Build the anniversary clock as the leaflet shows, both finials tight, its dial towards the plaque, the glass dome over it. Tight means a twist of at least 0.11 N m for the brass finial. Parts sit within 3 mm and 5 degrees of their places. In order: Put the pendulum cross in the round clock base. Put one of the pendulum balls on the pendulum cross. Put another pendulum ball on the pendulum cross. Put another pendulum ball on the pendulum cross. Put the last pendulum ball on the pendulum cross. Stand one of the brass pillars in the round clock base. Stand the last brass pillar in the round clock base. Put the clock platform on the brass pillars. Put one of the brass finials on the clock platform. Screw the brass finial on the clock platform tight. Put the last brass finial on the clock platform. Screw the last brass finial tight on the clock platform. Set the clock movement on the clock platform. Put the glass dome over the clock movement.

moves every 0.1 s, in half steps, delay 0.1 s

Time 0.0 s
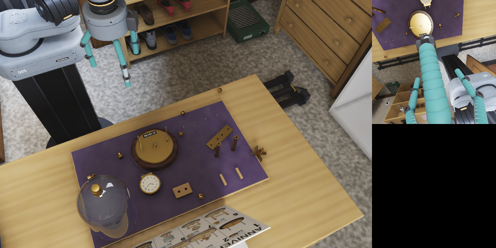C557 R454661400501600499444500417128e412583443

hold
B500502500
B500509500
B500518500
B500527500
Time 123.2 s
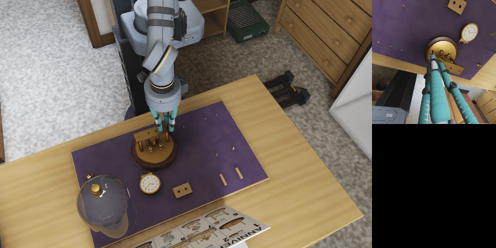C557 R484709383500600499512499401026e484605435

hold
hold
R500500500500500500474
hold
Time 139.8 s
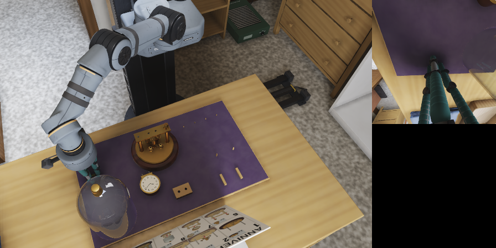C557 R423738352500600499592499461021e450645401

R500500500500500500495
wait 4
R500478500501502497500
R501452502499506494500
R501426502497510490500
R509406504495514487500
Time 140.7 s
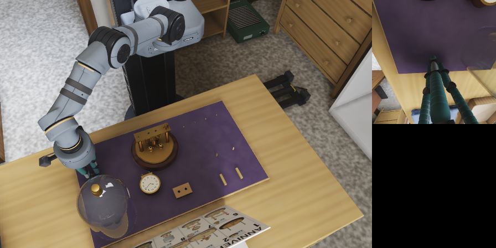C557 R423731352503600498591496458021e449640403

R530404512496518481500
R553416525496522477500
R573438534495524475500
R589456541496524472500
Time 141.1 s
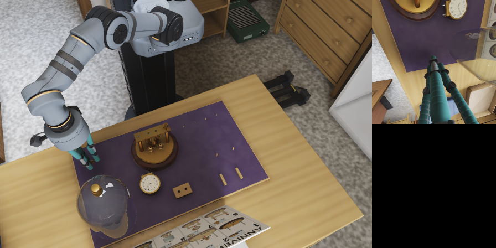C557 R431711356516598492582482446021e452628412

R596468546497524471500
R597474548499524470500
R597478548502524471500
R600478549504522470500
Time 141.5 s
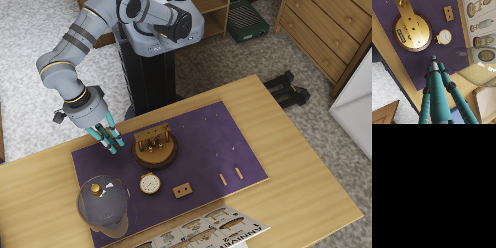C557 R451704365534593484565464433021e461620425

R600476549504522470500
R600476549503522468500
R600476549504520467500
R597476548505520469500
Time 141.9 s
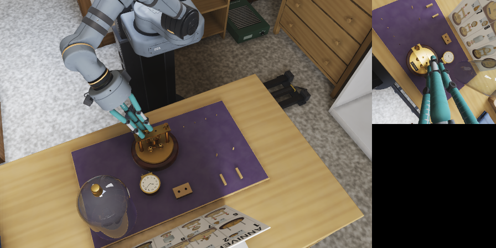C557 R476698377553582476540452422021e470613437

R597476548507518468500
R597482548507518468500
R587500542509518467500
R574524536509516467500e502512511
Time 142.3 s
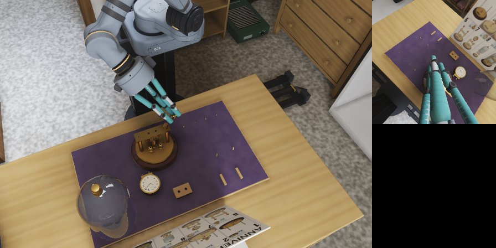C557 R494695386565570471519448417021e477610446

R554558526508514470500e478534485
R535586517507512473500e454554460
R516598507508510477500e441568446
R504604502508508482500e437582444
